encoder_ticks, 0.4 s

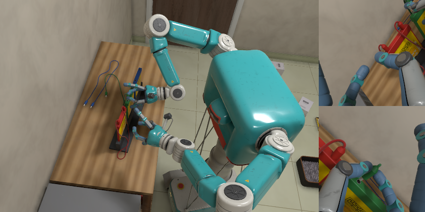R joints 107 38 -116 133 22 -109 -131, 484 -164 218, 97 -19 -16, -19 -98 0, 6, tips 0 -8 122, 75 0 122, 0 11 122, -75 0 122. L joints 101 60 -104 129 -15 -35 -149, 477 34 265, 62 -75 -21, -77 -64 1, 16, tips 0 15 123, 96 0 108, 0 -15 123, -96 0 108. Torso joints 467. Base. Camera 589 669 1196, -18 -60 -78, -98 21 6
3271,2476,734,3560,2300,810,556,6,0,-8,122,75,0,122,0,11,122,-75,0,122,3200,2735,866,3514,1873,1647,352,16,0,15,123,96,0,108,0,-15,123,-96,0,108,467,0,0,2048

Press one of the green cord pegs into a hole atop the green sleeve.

3256,2477,713,3547,2275,820,563,0,0,16,103,76,0,122,0,-24,91,-76,0,122,3200,2735,866,3514,1873,1647,352,16,0,15,123,96,0,108,0,-15,123,-96,0,109,467,0,0,2048
